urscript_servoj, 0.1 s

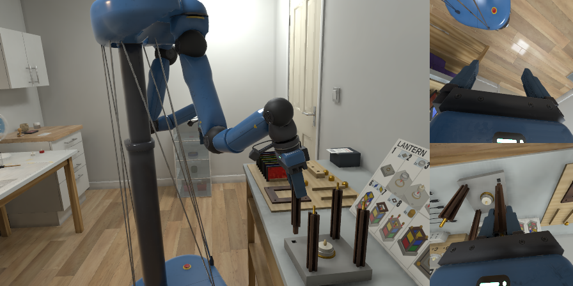R joints 80 20 99 15 -112 -58, 216 -680 189, 25 -7 -97, 27 96 0, 23. L joints 9 -25 134 0 -109 -9, 271 244 110, 0 0 -100, 0 100 0, 94. Torso joints 795. Base. Camera -248 -1283 512, 34 91 -24, 93 -36 -5
servoj([1.3944, 0.3552, 1.7288, 0.2554, -1.9571, -1.0082]) # right
rq_move(191) # right
servoj([0.1496, -0.4362, 2.3406, 0.0016, -1.9034, -0.1536]) # left
rq_move(0) # left
set_torso([0.795])
set_base([0.000, 0.000, 0.0000])

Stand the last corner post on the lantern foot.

servoj([1.3966, 0.3499, 1.7219, 0.2536, -1.9431, -1.0134]) # right
rq_move(255) # right
set_base([0.000, 0.000, 0.0002])
